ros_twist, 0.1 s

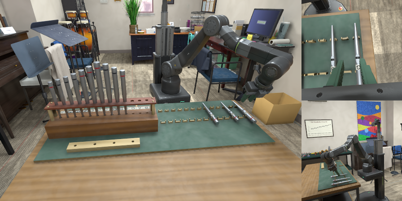R 562 241 116, -46 4 -89, 11 99 -1, 31. Base. Camera 1214 -416 541, -85 19 -48, 22 98 0

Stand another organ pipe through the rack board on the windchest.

twist: {linear: {x: 0.009, y: 0.041, z: -0.009}, angular: {x: 0.01, y: 0.09, z: 0.02}}
gripper: {position: 0.031}
cmd_vel: {linear: {x: 0.000, y: 0.000}, angular: {z: 0.00}}
